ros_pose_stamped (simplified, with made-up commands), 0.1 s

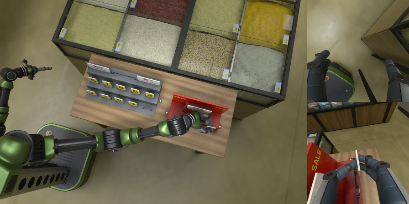R 427 -984 952, -3 -76 -65, -100 5 -2, 0, tips 0 -8 144, 12 7 146, -12 7 146. L 530 159 661, 28 -1 -96, 59 -78 18, 126, tips 0 75 145, 12 -74 147, -12 -74 147. Base. Camera 191 -761 2210, 22 8 -97, 27 -96 -1
right_pose: {position: {x: 0.4270, y: -0.9844, z: 0.9521}, orientation: {x: 0.623, y: -0.661, z: 0.294, w: 0.298}}
right_gripper: {position: 0.0000}
right_thumb: {thumb_x: 0.0000, thumb_y: -0.0076, thumb_z: 0.1439}
right_index: {index_x: 0.0115, index_y: 0.0067, index_z: 0.1465}
right_middle: {middle_x: -0.0115, middle_y: 0.0071, middle_z: 0.1462}
left_pose: {position: {x: 0.5305, y: 0.1588, z: 0.6610}, orientation: {x: 0.935, y: 0.325, z: 0.131, w: 0.049}}
left_gripper: {position: 0.1261}
left_thumb: {thumb_x: 0.0000, thumb_y: 0.0752, thumb_z: 0.1454}
left_index: {index_x: 0.0115, index_y: -0.0741, index_z: 0.1465}
left_middle: {middle_x: -0.0115, middle_y: -0.0741, middle_z: 0.1465}
base: {forward: 0.0000, left: 0.0000, turn_left: 0.000}

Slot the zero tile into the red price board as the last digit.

right_pose: {position: {x: 0.4399, y: -1.0094, z: 0.9324}, orientation: {x: 0.619, y: -0.663, z: 0.295, w: 0.301}}
right_thumb: {thumb_x: 0.0000, thumb_y: 0.0165, thumb_z: 0.1299}
right_index: {index_x: 0.0115, index_y: -0.0159, index_z: 0.1348}
right_middle: {middle_x: -0.0115, middle_y: -0.0140, middle_z: 0.1352}
left_pose: {position: {x: 0.5306, y: 0.1589, z: 0.6609}, orientation: {x: 0.935, y: 0.325, z: 0.131, w: 0.049}}
